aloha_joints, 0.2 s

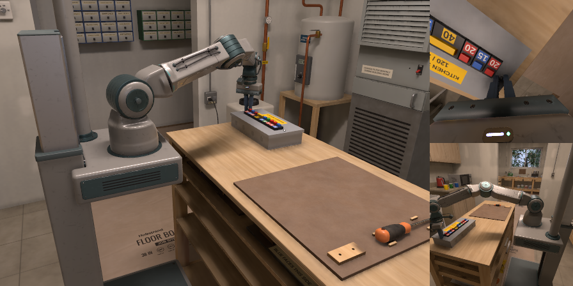R joints -8 72 54 54 -52 73 -166, 660 333 79, 0 1 -100, -60 80 1, 10. Torso joints 529. Base. Camera -120 -970 521, 39 84 -38, 91 -42 0
[-0.144, 1.253, 0.935, 0.944, -0.912, 1.282, -2.904, 0.09, 0.529, 0.000, 0.000, 0.000]

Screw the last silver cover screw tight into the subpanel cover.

[-0.149, 1.253, 0.918, 0.943, -0.902, 1.272, -2.698, 0.00, 0.529, 0.000, 0.000, 0.000]
